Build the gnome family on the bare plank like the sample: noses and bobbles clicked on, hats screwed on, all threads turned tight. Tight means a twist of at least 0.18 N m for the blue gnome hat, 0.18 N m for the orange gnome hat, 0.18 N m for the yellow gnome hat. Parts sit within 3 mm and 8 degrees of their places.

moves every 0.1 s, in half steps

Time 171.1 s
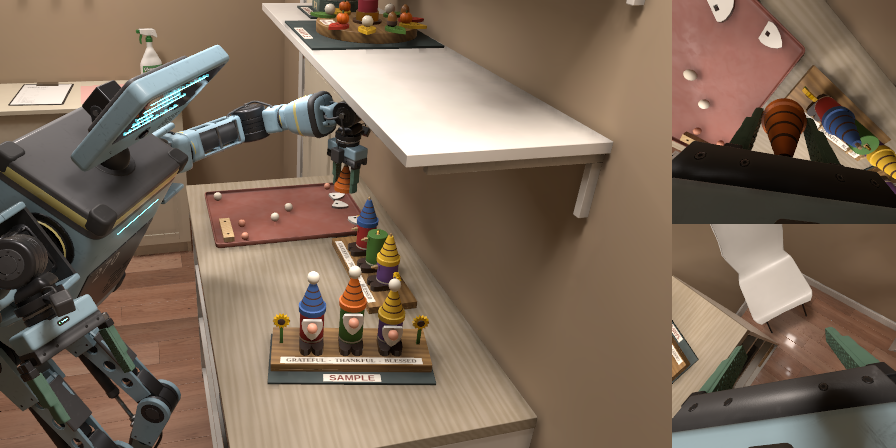C528 R424664421550582472451500413110e335662414 L515685649500600500572500430057e448653678

Re502500500 L552442399502424500500e572462424
L554460397500420500500e562460421
L556480397500420498500e558472417
L552514401502424498500e554492417
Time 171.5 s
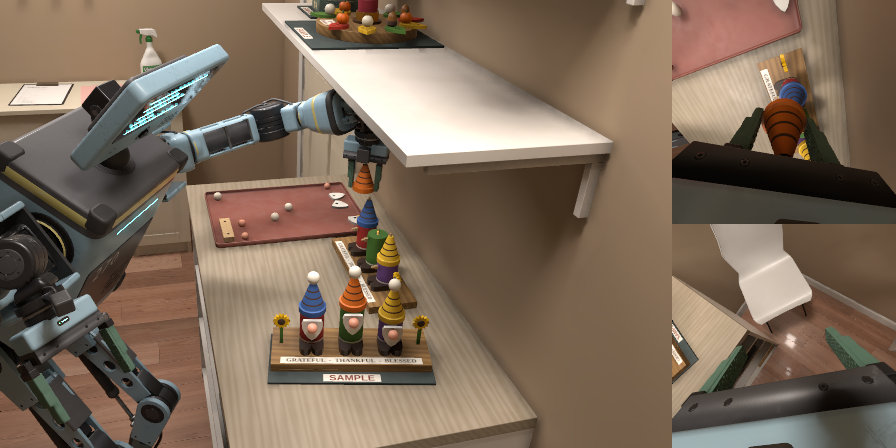C528 R424664421550582472451500413110e335662414 L527676626499600500598500482057e463646660

Re496496500 L547544410502432498500e542508428
L537560433500448498500
L524560454498464498500
L512550477500478500500
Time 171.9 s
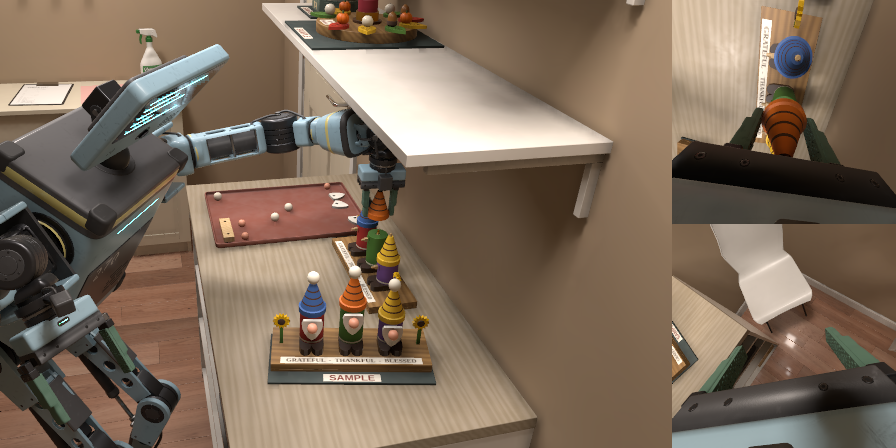C528 R424664421550582472451500413110e335662415 L535687610500600500597500523057e470649648

L505532490500490500500
L502518496
L500508500
L500502502
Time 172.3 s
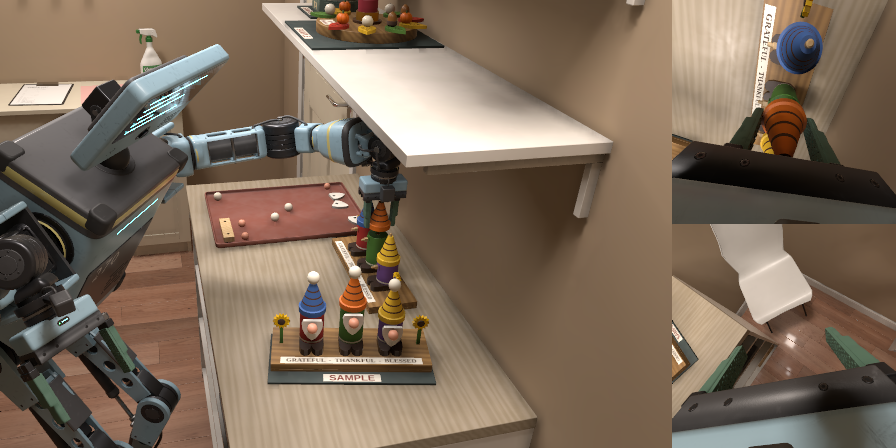C528 R424664421550582472451500413110e335662415 L536692609500600500596500527057e471651647

L500500500
hold
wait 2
L500502500500500498500
L500506500
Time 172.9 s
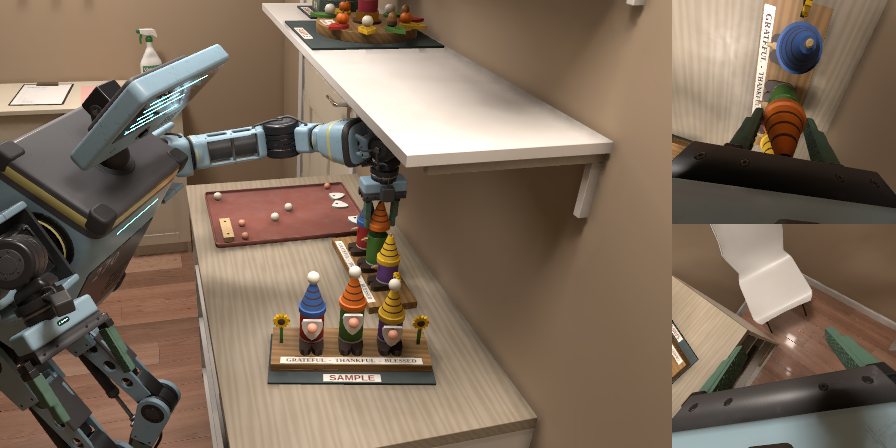C528 R424664421550582472451500413110e335662415 L536692609500600500596500527057e471652647

L500510500
L500516500
L500518500
L500514500
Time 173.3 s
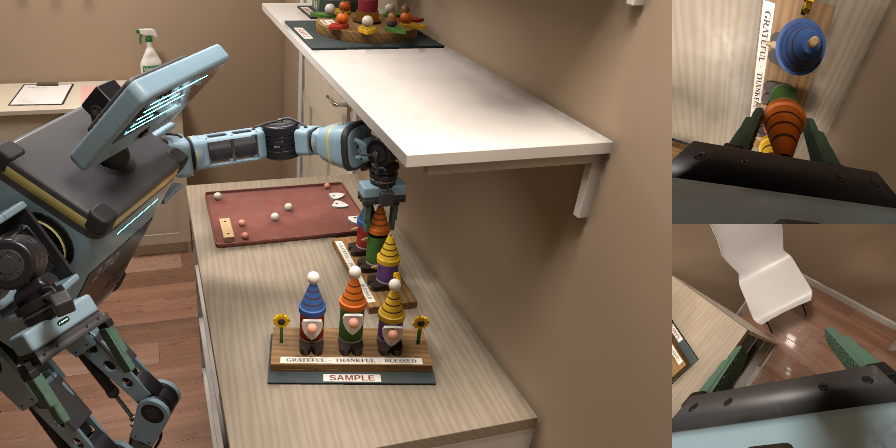C528 R424664421550582472451500413110e335662415 L536695609501600500596499527057e471653648

L500510500
hold
hold
L500502500500528500500
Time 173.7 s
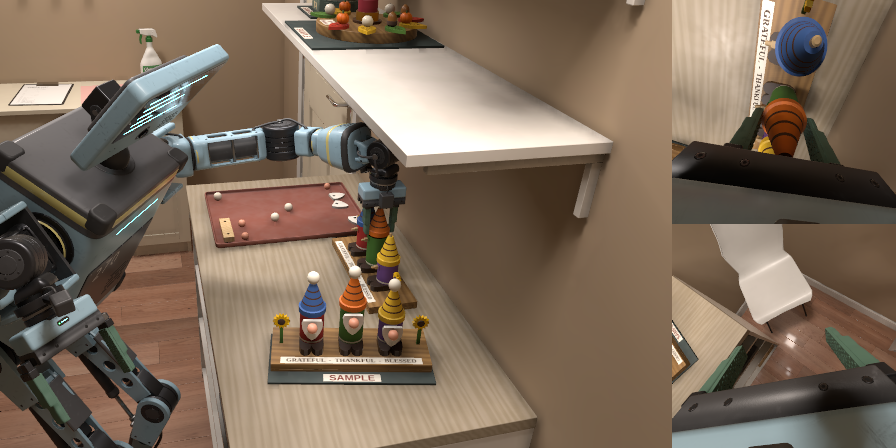C528 R424664421550582472451500413110e335662415 L536697609501600500596499527057e471654648

L500502498500558500500
L500502500500586500500
L498502500500608500500
L498502500500614500500
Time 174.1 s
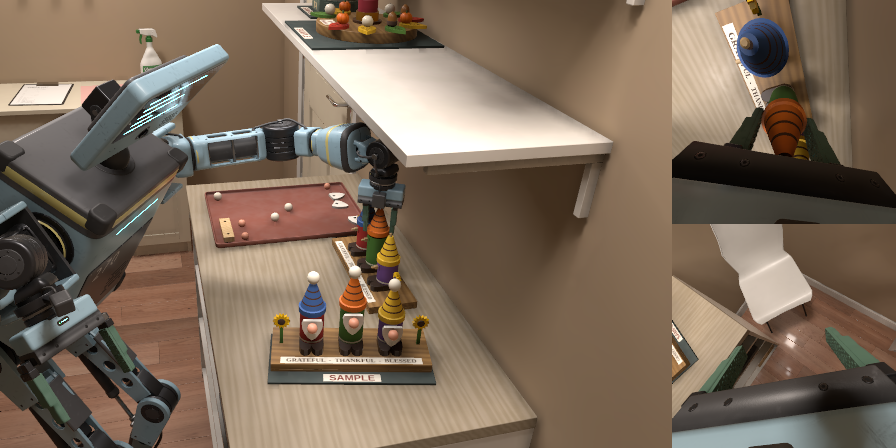C528 R424664421550582472451500413110e335662415 L536697609501600500594499467057e470654648

L500502500500614500500
L500502500500610500500
L500502500502612500500
L500502500502612500500e498494502
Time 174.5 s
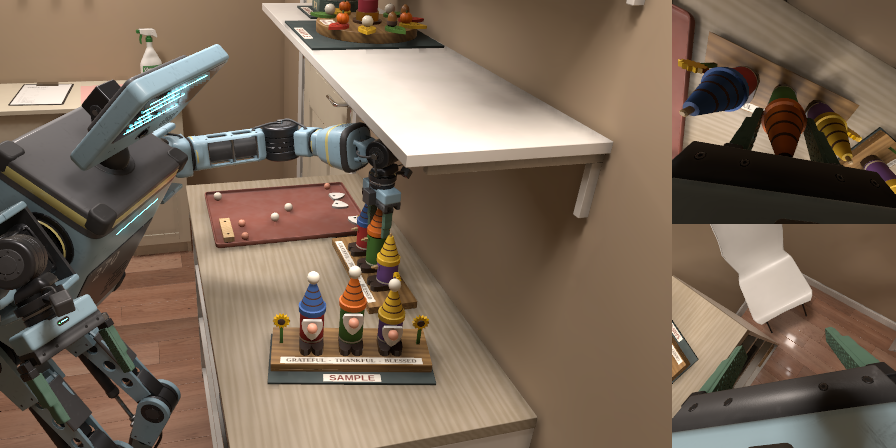C528 R424664421550582472451500413110e335662415 L536697609501600500537499407057e470654649

L500502500500612500500
L500502500500612500500
L500502500502614500500
L500502500502612500500
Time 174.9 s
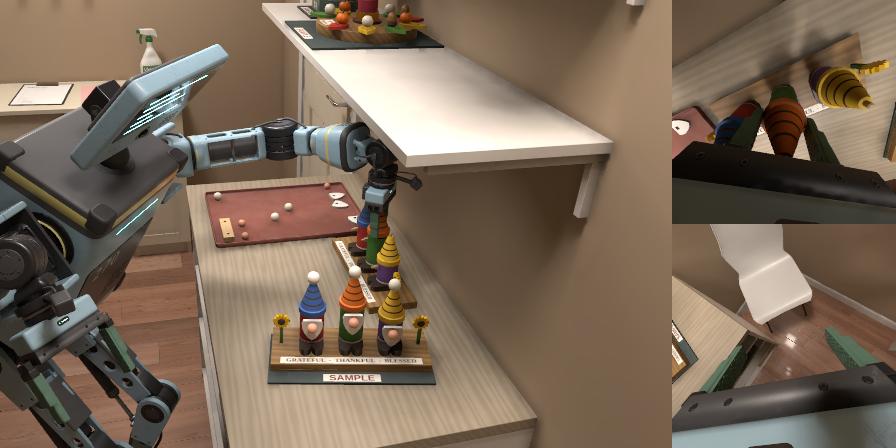C528 R424664421550582472451500413110e335662415 L536697609502600499454500411057e470654649

L500502500502612500500
L500502498502612500500
L500502498502614500500
L500502498500612500500
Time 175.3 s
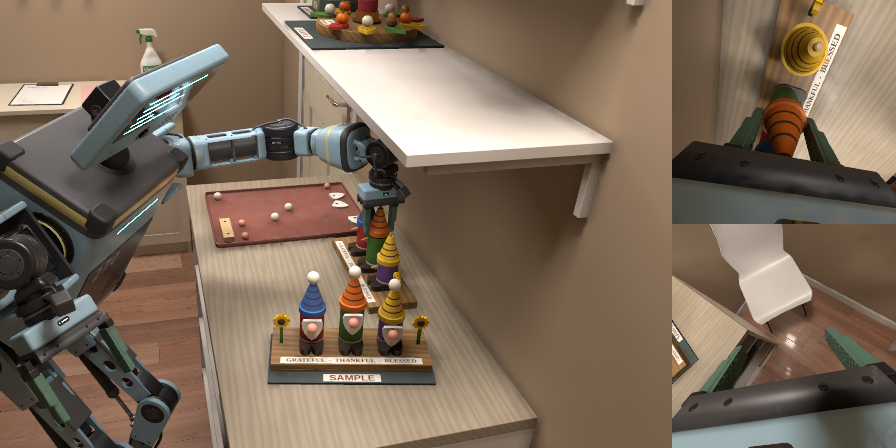C528 R424664421550582472451500413110e335662415 L536697609501600499403501476057e470654649

L500502498500612500500
L500502498500612500500e500494500
L500502498500612500500
L500502498502612500500
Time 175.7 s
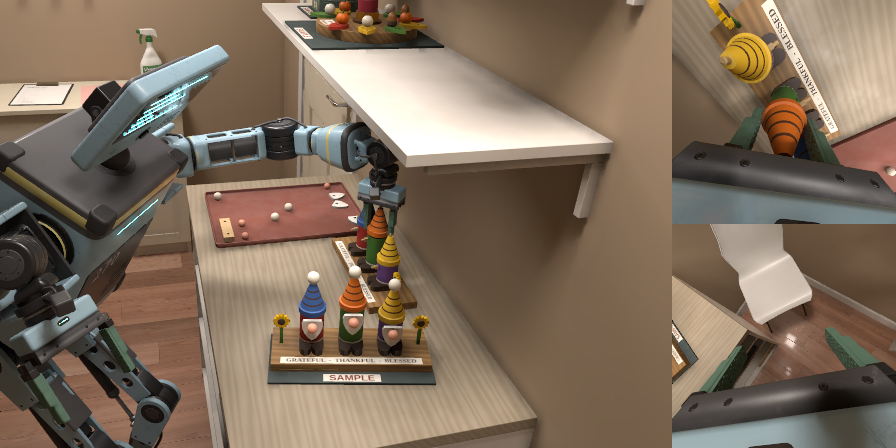C528 R424664421550582472451500413110e335662415 L536697609501600499418501558057e470653649

L500502498502612500500
L500502498500614500500
L500502498500612500500
L500502498500608500500
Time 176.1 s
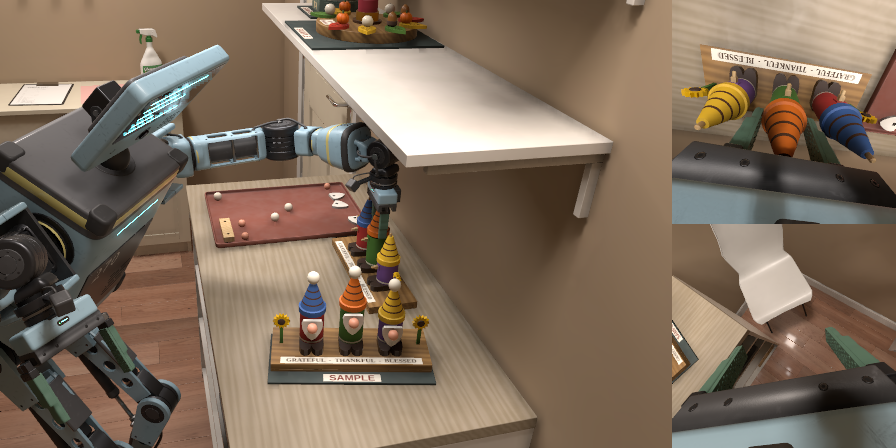C528 R424664421550582472451500413110e335662415 L536697609501600499490501599057e470654648

L500502498500592500500
L498502498502570500500
L498502498502540500500
hold
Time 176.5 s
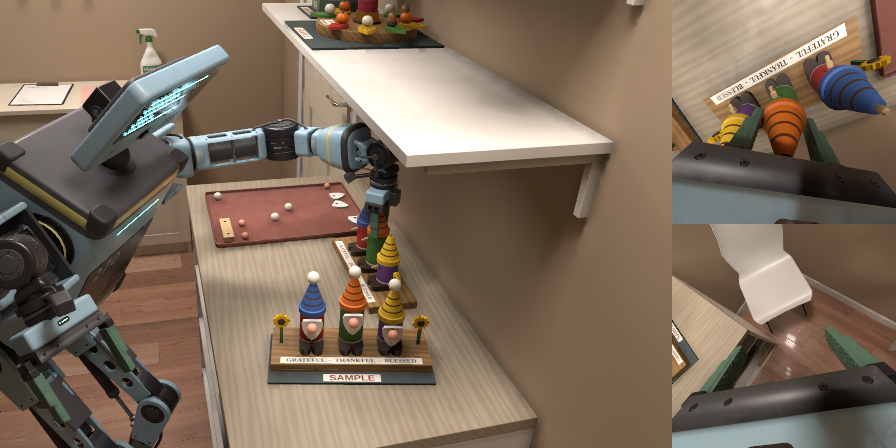C528 R424664421550582472451500413110e335662415 L536697609501600499541500591057e470654648

L500500500500502500500
hold
hold
L500502500500472500510
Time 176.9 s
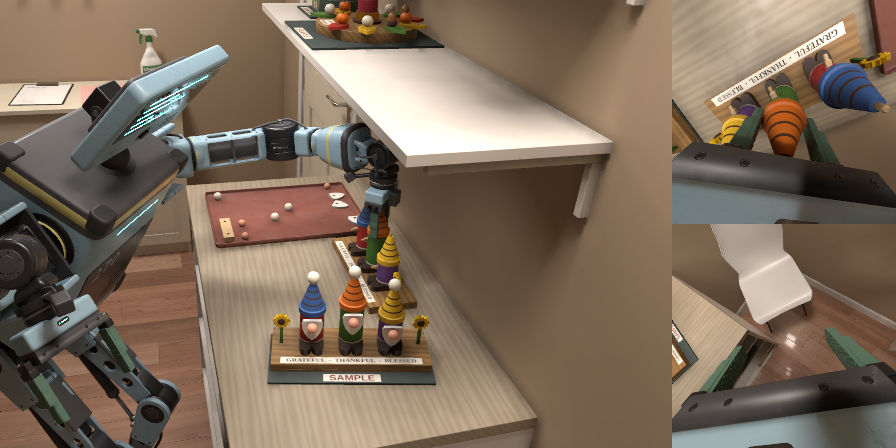C528 R424664421550582472451500413110e335662415 L536697609501600499542500591057e470654648

L500502500500442500509
L500502500500416500500e500494500
L500498500500396500500
L500498500500388500500
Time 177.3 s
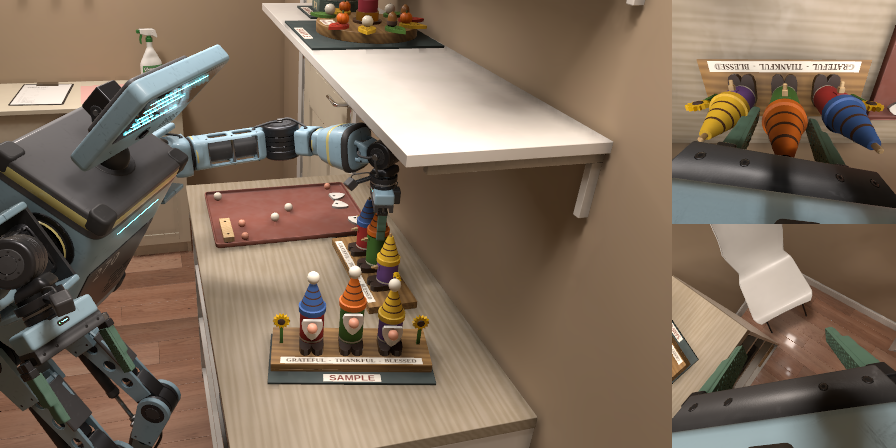C528 R424664421550582472451500413110e335662415 L536697609501600500484500599066e470653648

L500500500498388500500
L500500502498388500500
L498500502500388500500
L498500500500388500500
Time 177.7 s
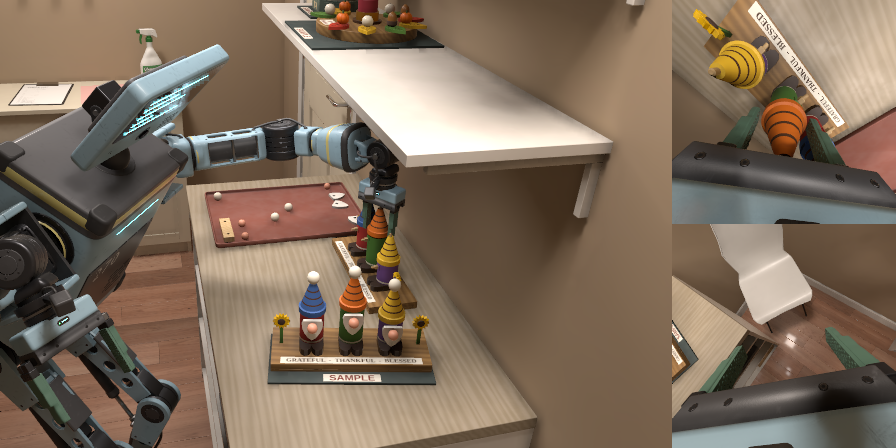C528 R424664421550582472451500413110e335662415 L536697609501600499415501552066e470654649

L500500500500388500500
L500500500500388500500
L500500498500390500500e496494502
L500500500500388500500
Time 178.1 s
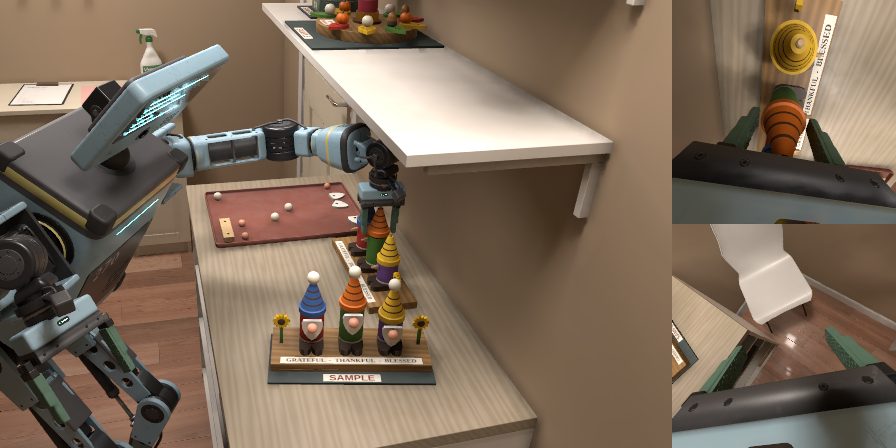C528 R424664421550582472451500413110e335662415 L536697609501600499405501470066e470654649

L500500500500388500500
L500502500500388500500
L500500500500386498500
L500500500500388500500
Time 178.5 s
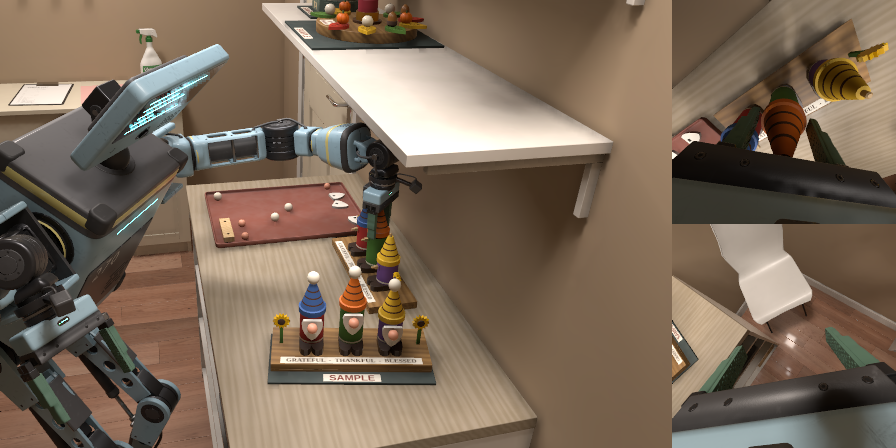C528 R424664421550582472451500413110e335662415 L536697609501600500460500408066e470654649

L500500500498388500500
L500500498500388500500
L500500500500386500500
L500500500500388500500e500494500
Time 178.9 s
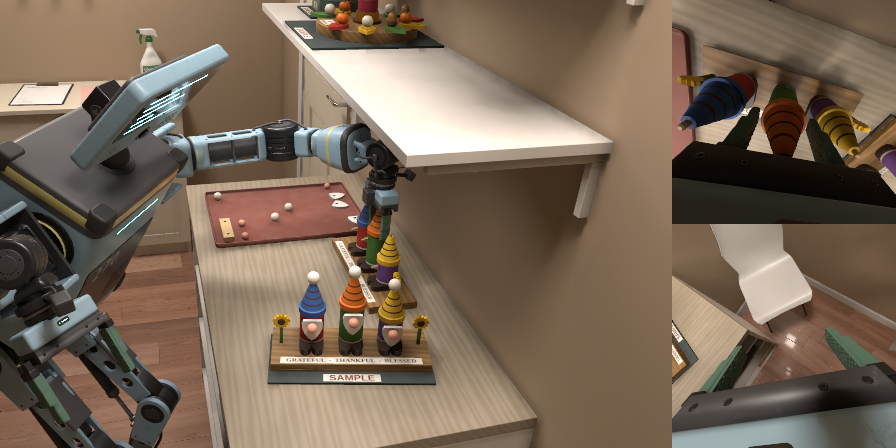C528 R424664421550582472451500413110e335662415 L536697609501600500543499410066e470654648

L500500500500388500500
L500498500500388500500
L500500500500390500500
L500502500500388500500
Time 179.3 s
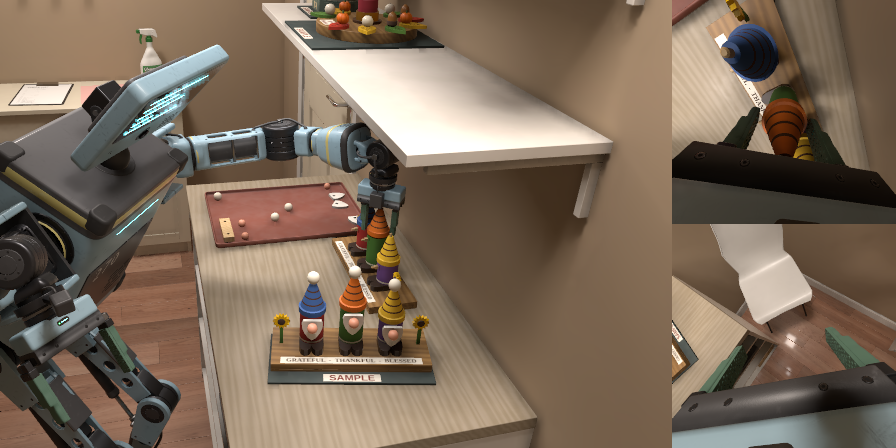C528 R424664421550582472451500413110e335662415 L536697609501600500596499472066e470654648

L500500500498388500500
L500500500498388500500
L500500500500402500500
L500500500500424500500
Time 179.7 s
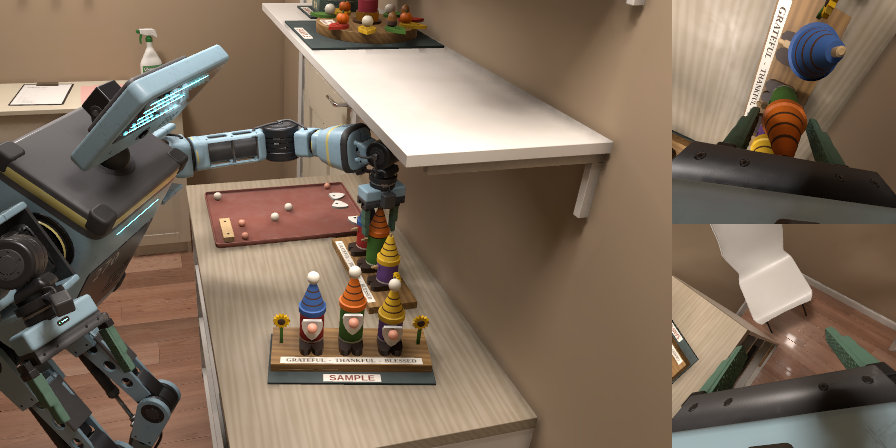C528 R424664421550582472451500413110e335662415 L536697609501600499586500550066e470654648

L500500500500456500500
L500500502500484500500
hold
hold
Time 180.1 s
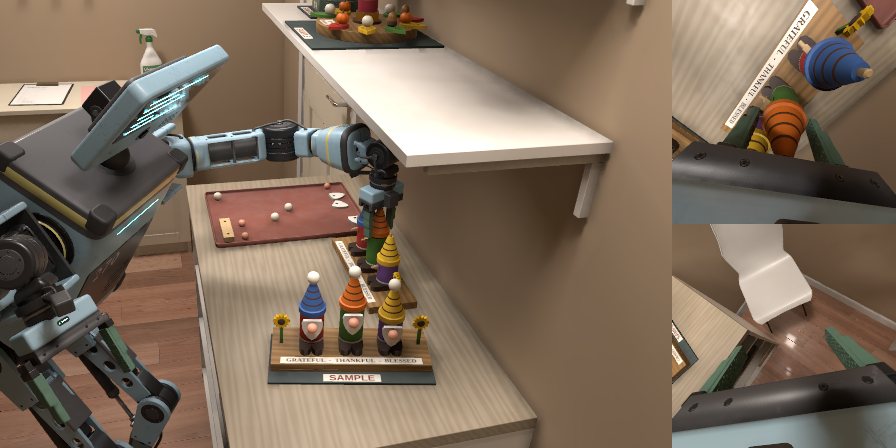C528 R424664421550582472451500413110e335662415 L536697609501600499574500567066e470655648

L500500500500526500489
L500500500500556500500
L500500500500580500500e500492500
L500500500502600500495
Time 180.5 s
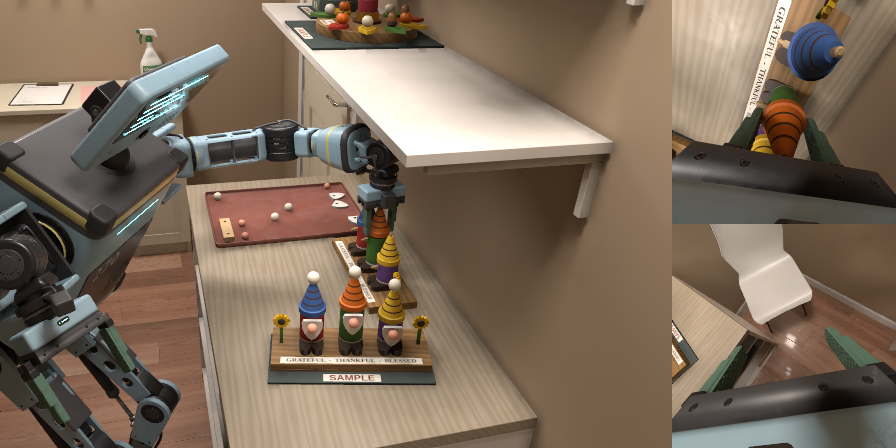C528 R424664421550582472451500413110e335662415 L536697609501600499594500535058e470654648

L500500500502608500500
L500500500500610500500
L500500500500608500500
L500500500500610500500
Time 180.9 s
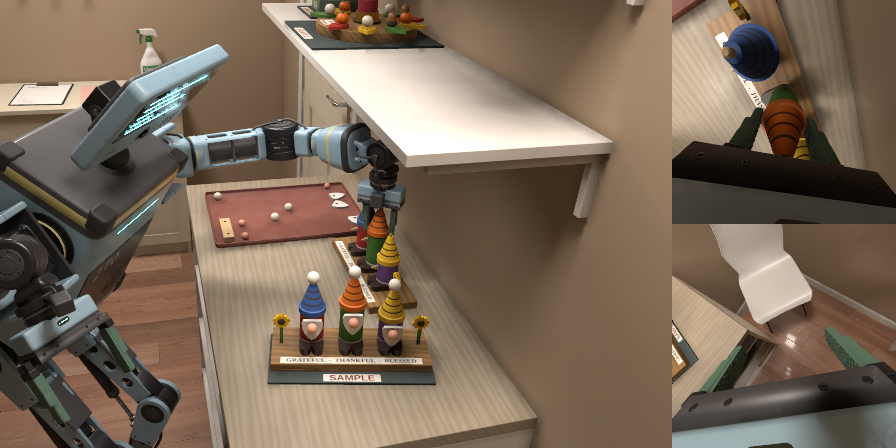C528 R424664421550582472451500413110e335662415 L536697609501600500589499455058e470654648

L500500500500610500500
L500500500500610500500
L500500500500610500500
L500500500500608500500
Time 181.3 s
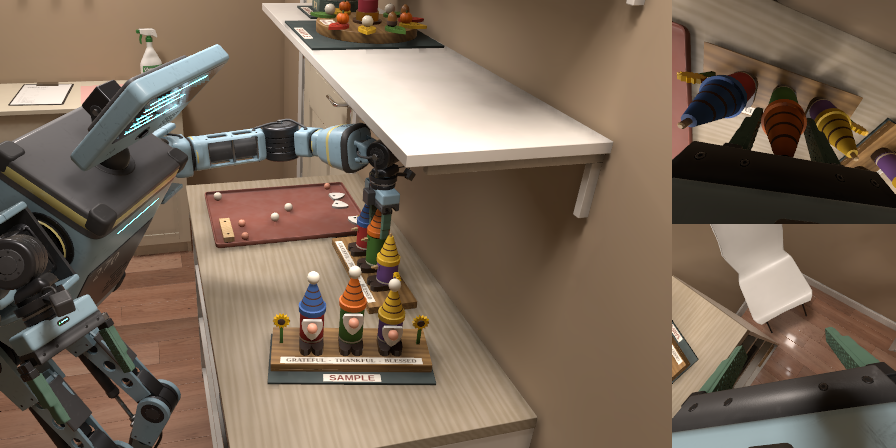C528 R424664421550582472451500413110e335662415 L536697609501600499527499404058e470654648

L500500500502610500500
L500500500502610500500e496492502
L500500500500610500500
L500500500502610500500
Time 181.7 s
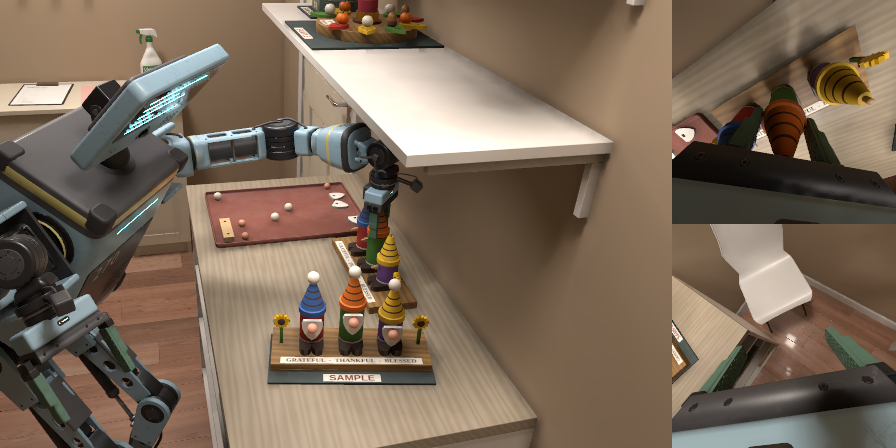C528 R424664421550582472451500413110e335662415 L536697609501600499447500415058e470653648

L500500500502610500500
L500500500500610500500
L500500500500610498500
L500500500500610498500
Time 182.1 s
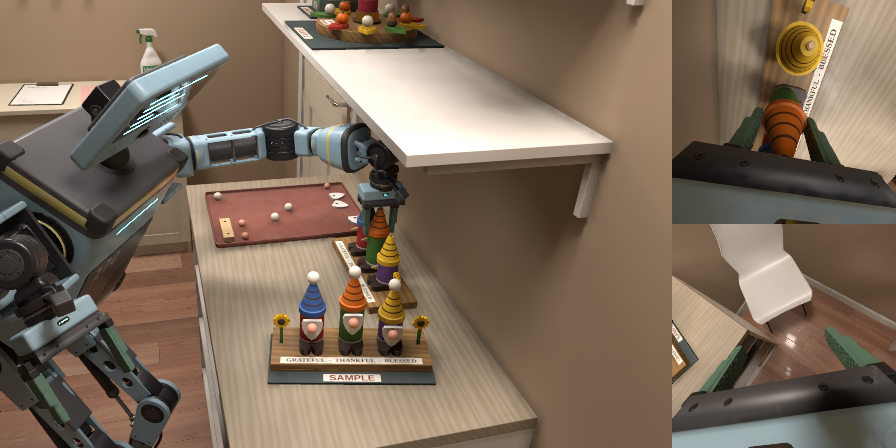C528 R424664421550582472451500413110e335662415 L536697609501600499401500483058e470654648

L500500500500610500500
L500500500500608500500
L500500500500610498500
L500500500500610500500
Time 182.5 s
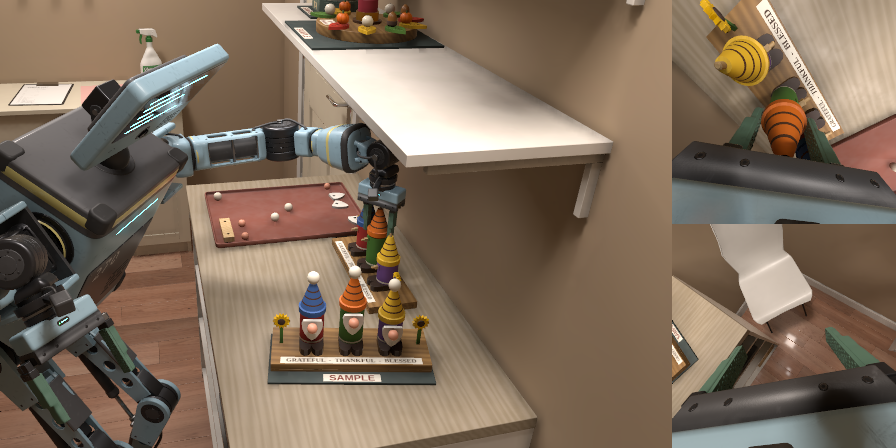C528 R424664421550582472451500413110e335662415 L536697609501600499421501562058e470654648

L500500500500608500500
L500500500500610500500
L500500500500610500500e498492502
L500500500500606500500
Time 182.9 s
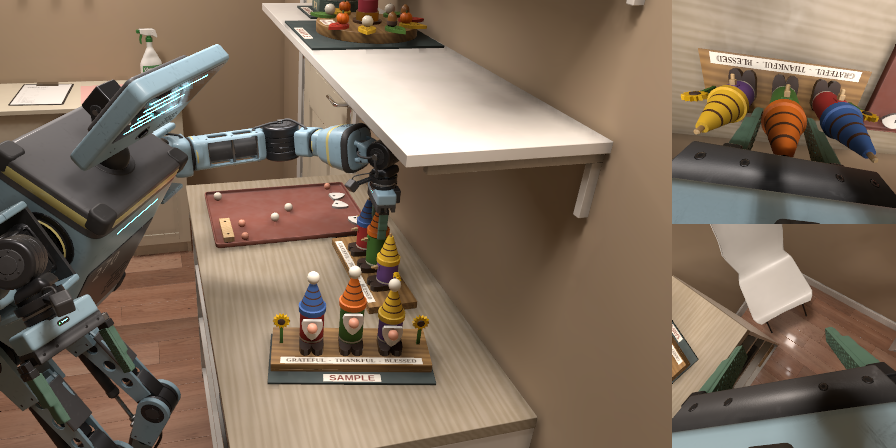C528 R424664421550582472451500413110e335662415 L536697609501600499493501600058e470653648

L500500500500588500500
L500500500500566500500
L500500500500536500500
L500500500500512500500
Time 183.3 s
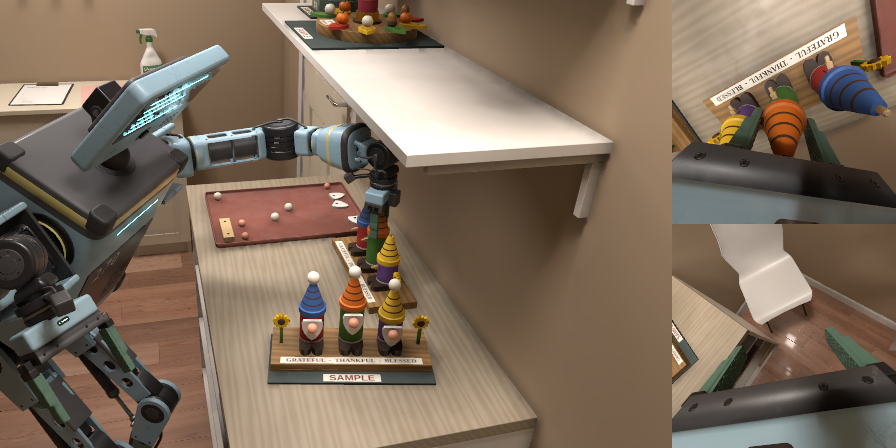C528 R424664421550582472451500413110e335662415 L536697609500600499542500591058e470653648

hold
hold
L500500500500472500510
L500500500500442500508
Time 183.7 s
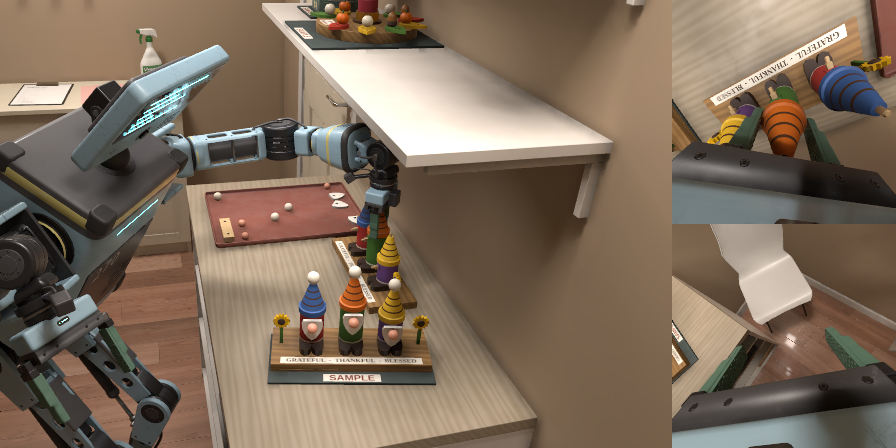C528 R424664421550582472451500413110e335662415 L536697609501600499535500594061e470653648

L500500500500416500500
L500500500500396500500
L500502500500390500500
L500502500500388500500
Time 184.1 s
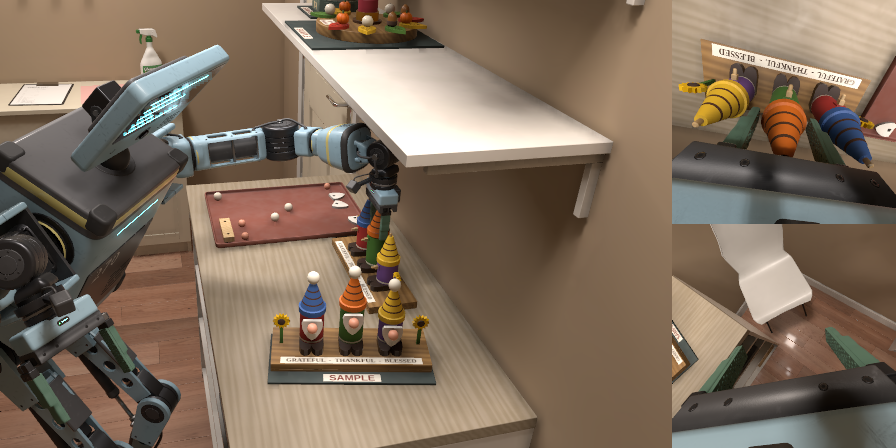C528 R424664421550582472451500413110e335662415 L536697609501600499463501593066e470654648

L500500500500388500500
L500498500500388500500e496494502
L500500500500388500500
L500500500500388498500
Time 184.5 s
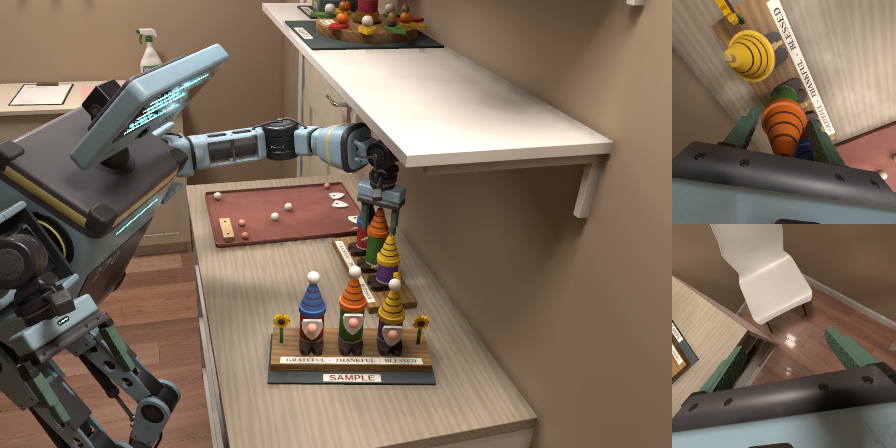C528 R424664421550582472451500413110e335662415 L536697609501600500406501533066e470653648

L500502500500388500500
L500500500498388500500
L500500498500390500500
L500500500500388500500
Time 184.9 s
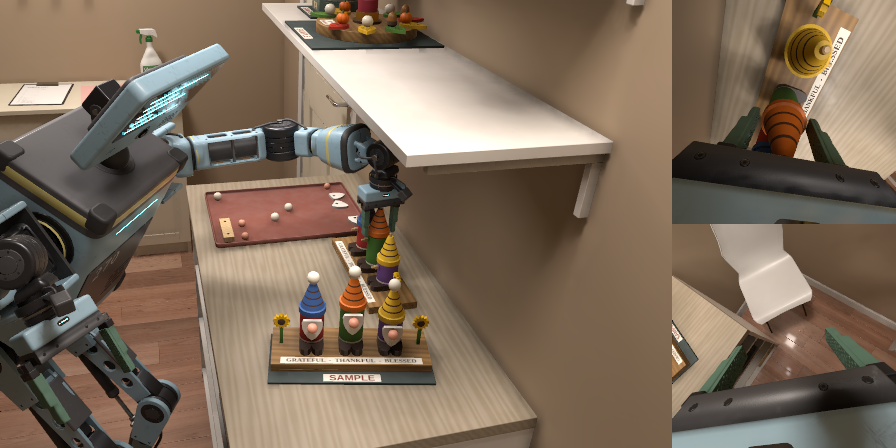C528 R424664421550582472451500413110e335662415 L536697609501600500413500451066e470654648

L500498500500388498500
L500500500500388500500e498494502
L500500500500388500500
L500498500500388500500
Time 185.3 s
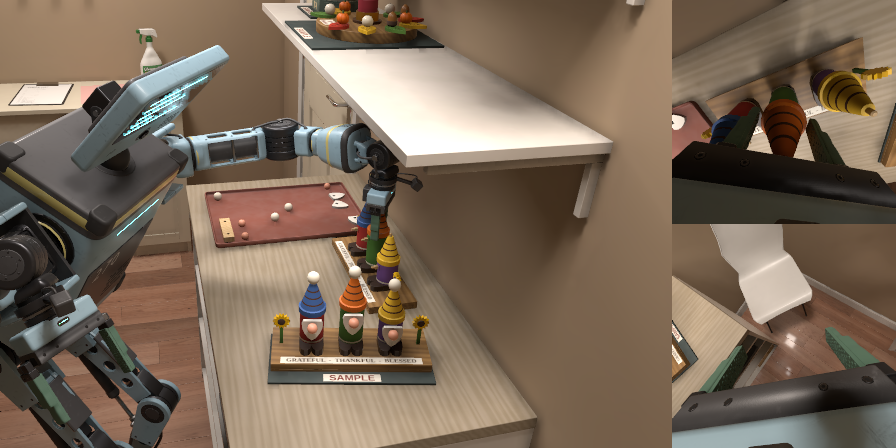C528 R424664421550582472451500413110e335662414 L536698609501600500479500402066e470653648

L500498500500386500500
L500502500500388500500
L500502500500388500500
L500500500500388500500
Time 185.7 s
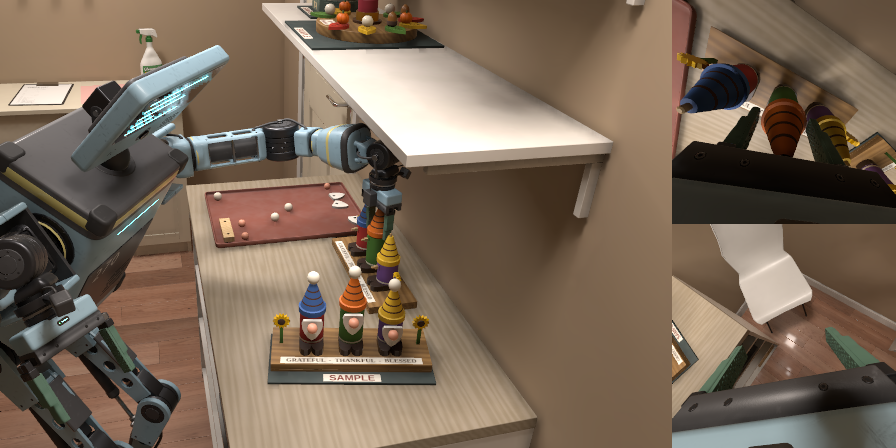C528 R424664421550582472451500413110e335662414 L536697609501600500560499420066e470654648

L500500500500388500500
L500500500500386498500
L500500500500388498500
L500500500498388500500e498494502
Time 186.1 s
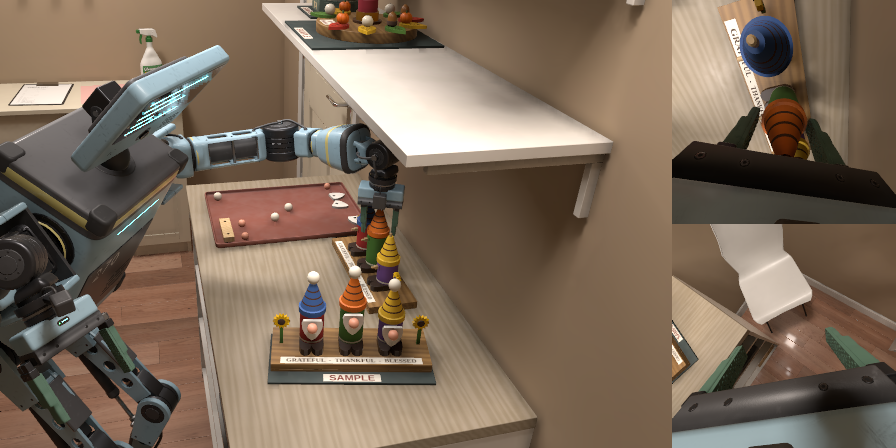C528 R424664421550582472451500413110e335662414 L536697609501600500600499493066e470655649

L500500500498390500500
L500500500500404500500
L500502500500424500500
L500500500500454500500
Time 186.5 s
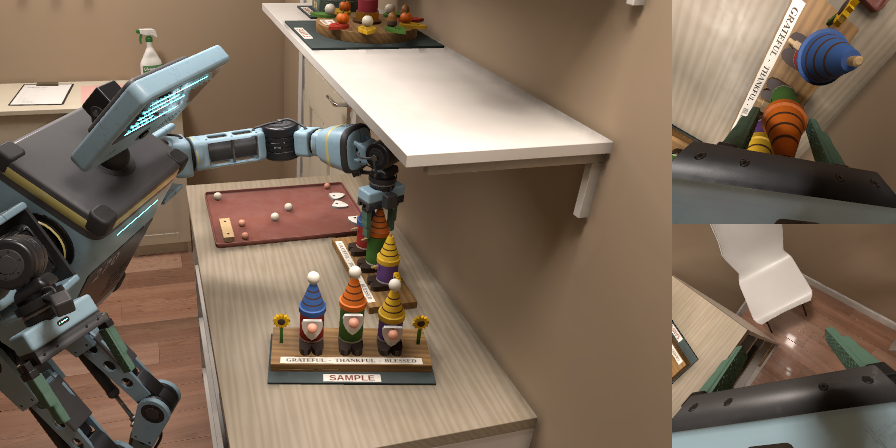C528 R424664421550582472451500413110e335662414 L536697609501600500579499561066e470654649

hold
hold
L500500500500528500489
L500500500500558500500
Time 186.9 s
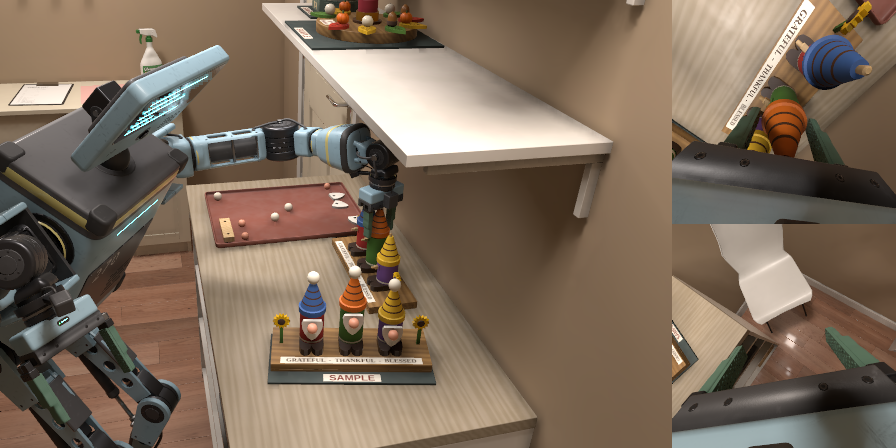C528 R424664421550582472451500413110e335662414 L536697609501600500580499560058e470654649

L500500500500584500500
L500500500500602502496
L500500500500612502500
L500500500500612500500
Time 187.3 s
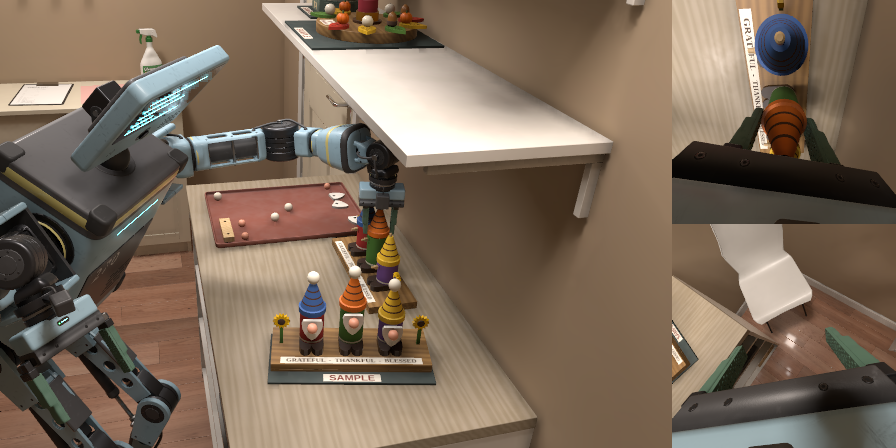C528 R424664421550582472451500413110e335662414 L536697609501600500600499491057e470654648

L500500500500612500500
L500500500500612500500
L500500500500612500500
L500500500502612500500e502492498
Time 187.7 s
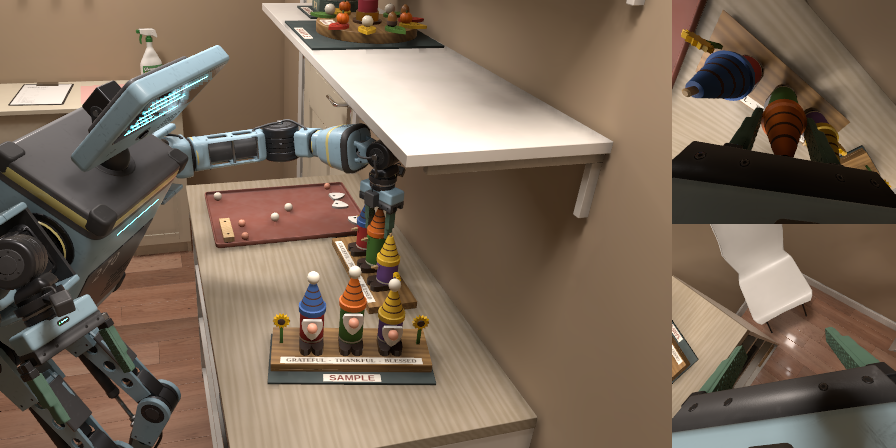C528 R424664421550582472451500413110e335662414 L536697609501600499559499419057e470655649

L500500500502612500500
L500500500500614500500
L500500500500612500500
L500500500502612500500
